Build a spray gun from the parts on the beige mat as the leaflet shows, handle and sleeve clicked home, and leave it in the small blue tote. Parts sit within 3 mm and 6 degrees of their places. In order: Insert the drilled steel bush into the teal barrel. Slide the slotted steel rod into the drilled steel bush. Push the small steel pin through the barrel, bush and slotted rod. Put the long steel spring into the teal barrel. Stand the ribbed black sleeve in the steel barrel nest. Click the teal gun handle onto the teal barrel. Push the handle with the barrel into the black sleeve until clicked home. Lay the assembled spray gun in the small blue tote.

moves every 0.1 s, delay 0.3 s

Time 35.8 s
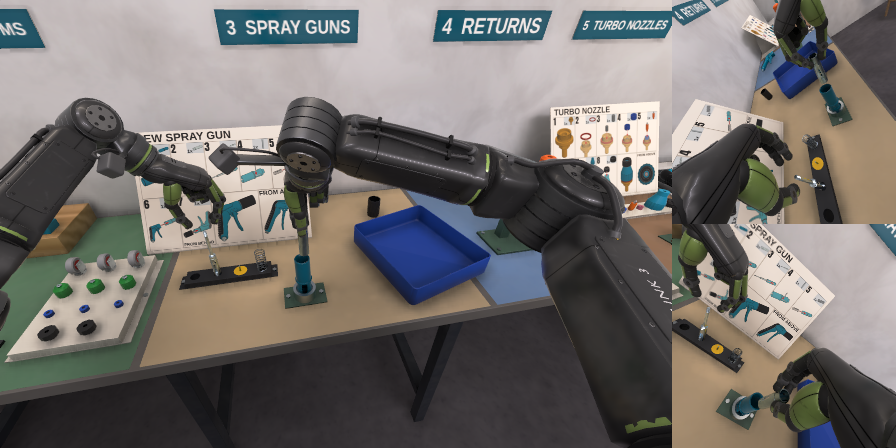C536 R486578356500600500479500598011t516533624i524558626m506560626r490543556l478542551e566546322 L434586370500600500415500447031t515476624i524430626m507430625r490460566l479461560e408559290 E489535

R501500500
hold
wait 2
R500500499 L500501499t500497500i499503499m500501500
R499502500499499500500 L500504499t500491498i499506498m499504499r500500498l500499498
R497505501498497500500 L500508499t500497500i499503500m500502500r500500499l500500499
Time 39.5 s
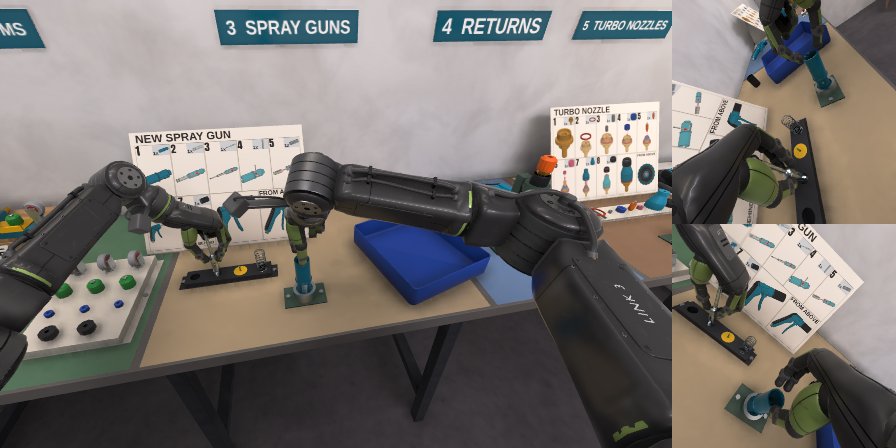C536 R484596358501600497474503597027t515526624i524567625m507568625r490542559l478540553e567556322 L434610371500600500415500447008t515467624i524444626m506442626r490460566l478461559e407571288 E489535

Rl501500504 Lt501487496i498506497m500505497r500500497l500500497
Rr500500502 Lt502484495i499504497l501500497
Lt502487496i500503498m500504498r500500497
Lt503488496i499504497r500500497l501499498
Ll501500498
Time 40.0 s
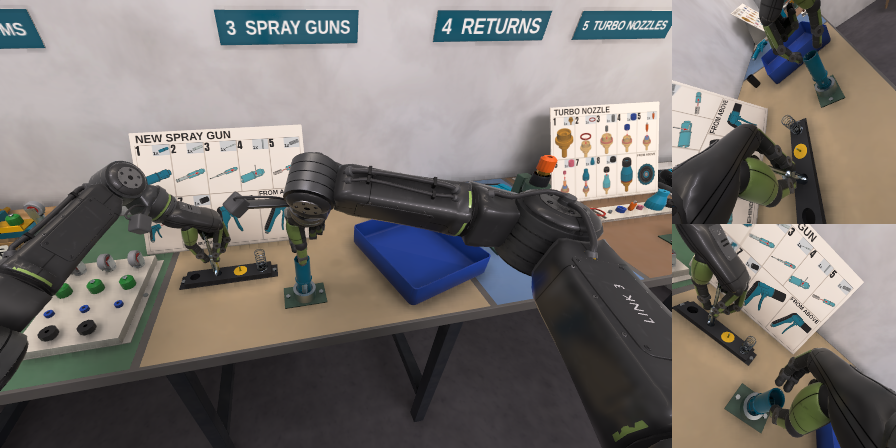C536 R484596358501600497474503597024t515527624i524567625m507567625r490540565l479539559e567556322 L434610371500600500415499447005t514466625i524447626m506444625r490460563l479461557e407571288 E489535

Lt502490497r500500497l500500498
Lr500500497l500500498
hold
Lr500499498l500499498
hold
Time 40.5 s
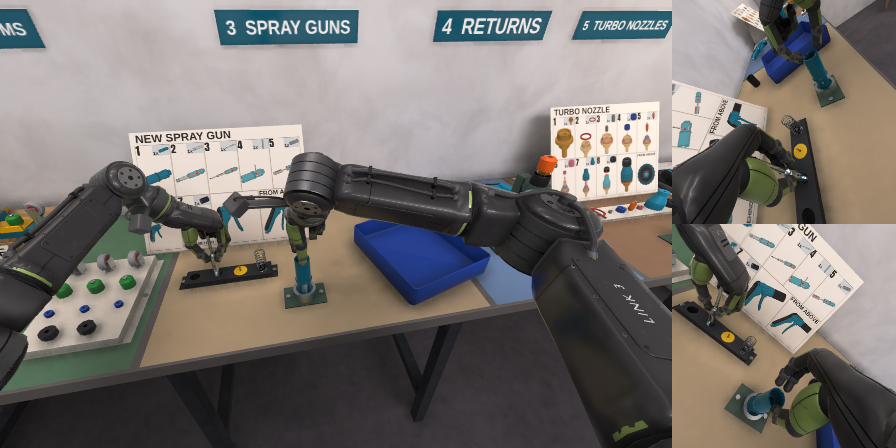C536 R484596358501600497474503597024t515527624i524567625m507567625r490540566l479539560e567556322 L434610371500600500415499447005t515465624i524446626m507443625r490460559l479460554e407571288 E489535

hold
R501496499 L501496498r499499499l500499499
R501492499t500503500i500497500m500497500 L501494498
R504487499501500500500t500504499i499499500m500498499r500500499 L501489499
R509485499503500501500t500502500i500497500m500497500r499500500 L501484499501499500500m499506497r500499499l500500499
R523490500507498502500t500504499i499499500m500498499e526497495 L501472498501495500500
R537498501511497503500t500500501m500499501e542503490 L501461498502490500500t502488496i498507498r500498499
